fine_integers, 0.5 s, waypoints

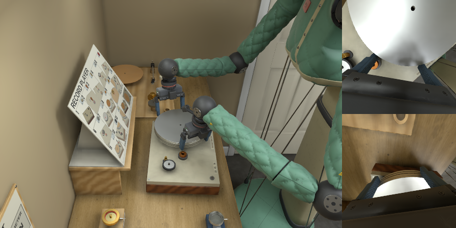R 652 -6 929, -9 21 -97, -91 -41 0, 110. L 550 195 926, 9 -15 -99, -87 -50 -1, 110. Base. Camera 663 1109 1790, -1 -79 -62, -100 -2 4
65209,-584,92902,-25183,16369,2887,11000,54972,19500,92600,26428,-15256,2333,11000,0,0,0

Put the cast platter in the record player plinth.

64736,105,92279,-25095,16134,3234,10966,55208,18772,92254,26268,-15130,2723,11000,0,-8,-1
